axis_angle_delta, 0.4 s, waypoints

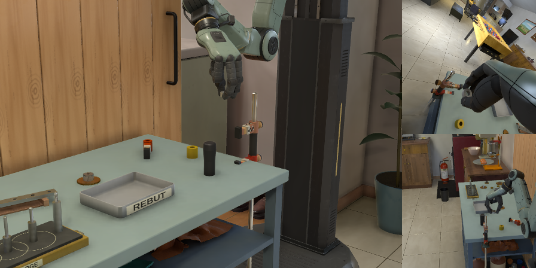R 559 135 183, -1 0 -100, 38 93 0, 18, tips 20 35 149, 31 72 150, 9 73 150, -14 51 68. Camera 1701 1033 482, -73 -63 -28, -65 76 1

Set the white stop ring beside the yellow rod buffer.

position: 5.1 -5.7 -7.7; rotation: -0.10 -0.10 0.99 3.5; gripper: 0.4; thumb: 0.2 1.6 -0.4; index: -0.1 -0.7 -0.2; middle: -0.1 -0.9 -0.4; ring: 0.0 0.0 0.0
